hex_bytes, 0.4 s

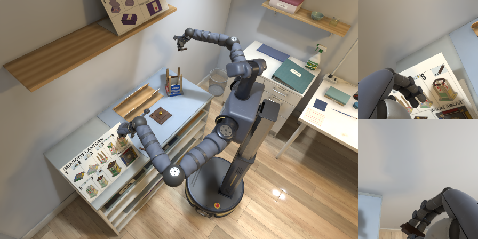R 55 1099 1547, 0 100 0, -38 0 92, 7, tips 15 35 124, 23 57 125, 6 57 126, -10 43 56, -22 42 51. L -245 1097 716, 0 100 0, 91 0 -42, 25, tips 15 -27 124, 24 -67 125, 7 -67 125, -10 -41 66, -22 -39 59. Base. Camera 1415, 3 79 61, 100 -4 0

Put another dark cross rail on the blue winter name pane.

8157FC802800800800FFF8008008008008008008008008008008008008008008007FA80A7FC800800800BC4800800800800800800800800800800800800800800800801800683
